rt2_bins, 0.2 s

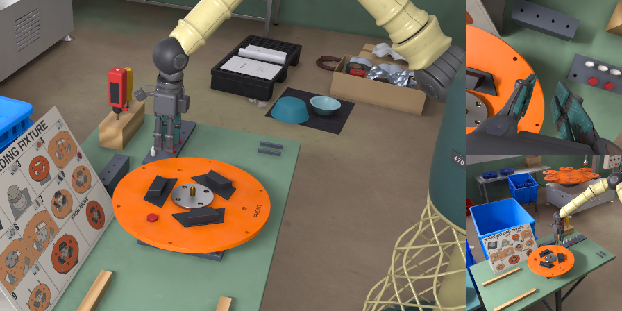R 770 -435 135, 1 1 -100, -64 -76 -1, 38. Base. Camera 1308 813 911, -44 -74 -51, -88 46 9

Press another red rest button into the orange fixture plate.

0 104 86 119 128 128 128 168 128 128 128
